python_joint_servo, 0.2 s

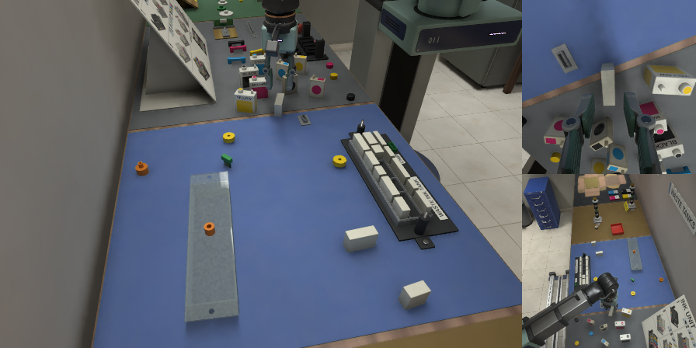R joints 63 96 89 91 0 -96 -44, 336 -566 77, 0 0 -100, -33 -94 0, 34. Torso joints 567. Base. Camera 1093 -734 480, -74 11 -66, 17 98 -2
arm.servo_j([1.102, 1.679, 0.089, 0.091, -0.003, -1.683, -0.763])
arm.gripper.move(0.034)
torso.move(0.567)
base.move(0.000, 0.000, 0.000)

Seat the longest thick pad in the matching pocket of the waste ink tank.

arm.servo_j([1.101, 1.657, 0.088, 0.090, -0.004, -1.661, -0.764])
